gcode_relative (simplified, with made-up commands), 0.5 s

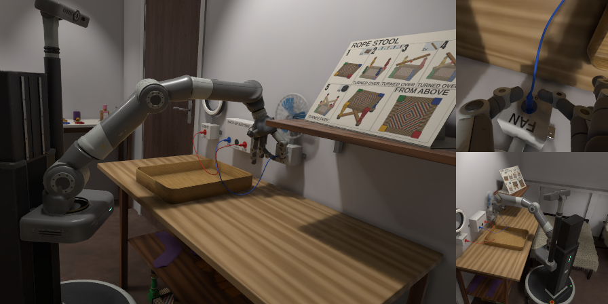R 791 251 164, 46 -3 -89, -58 74 -33, 24, tips 0 -27 170, 30 110 168, 0 20 170, -30 114 166. Base. Camera 568 -979 439, 2 98 -22, 100 0 8

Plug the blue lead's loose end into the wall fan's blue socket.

G91 G1 X-19.1 Y-8.6 Z22.9 A6.6 B4.7 C0.7 S95.0
M100 (thumb) 0.0 -8.9 0.2
M100 (index) 0.0 7.4 -5.5
M100 (middle) 0.0 13.2 1.9
M100 (ring) 0.0 2.1 -2.1
